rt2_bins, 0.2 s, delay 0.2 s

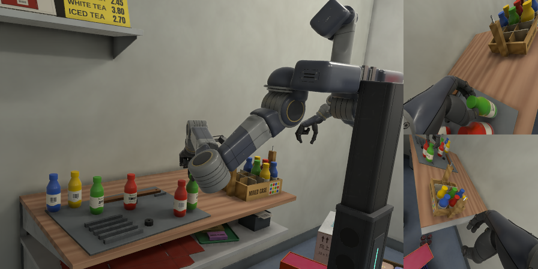R 390 -481 249, 0 0 -100, 78 63 0, 38, tips 15 21 124, 24 73 125, 7 73 125, -9 40 66, -21 39 60. L 455 216 152, 0 0 -100, -84 54 0, 23, tips 15 -28 124, 24 -66 125, 6 -65 125, -10 -40 60, -21 -39 54. Base. Camera -504 1070 564, 72 -67 -19, -67 -74 8

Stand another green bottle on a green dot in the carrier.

0 128 128 128 128 128 128 154 128 128 128 128 128 128 128 128 128 128 128 128 128 128 128 127 96 145 128 128 121 235 128 128 128 128 128 128 128 128 128 128 127 127 128 127 127 128 128 128
